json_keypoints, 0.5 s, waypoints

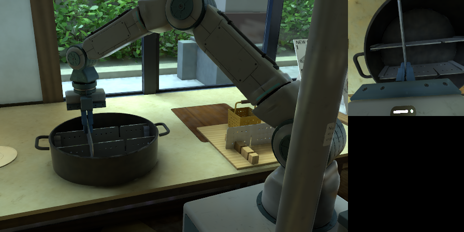R 579 348 111, 0 0 -100, -9 -100 0, 3. Camera -374 491 535, 84 -38 -37, -40 -91 2
{"arm": {"points": [578.8, 348.0, 231.0, 579.9, 359.4, 111.1, 577.7, 336.9, 111.0]}}

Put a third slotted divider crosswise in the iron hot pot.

{"arm": {"points": [578.8, 348.4, 192.8, 579.8, 358.6, 72.8, 578.0, 338.7, 72.8]}}
